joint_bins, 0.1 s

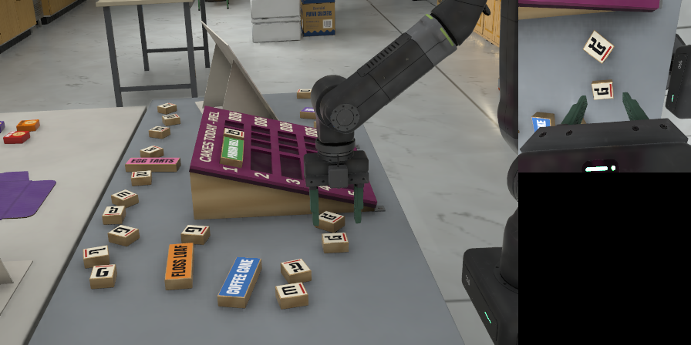R joints -4 21 105 0 54 -87, 431 -42 866, -1 -1 -100, -100 -1 1, 66. Torso joints 346. Base. Camera 547 1097 1424, 2 -93 -38, -100 0 -5

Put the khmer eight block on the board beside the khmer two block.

128 128 128 128 128 128 153 128 128 128 128
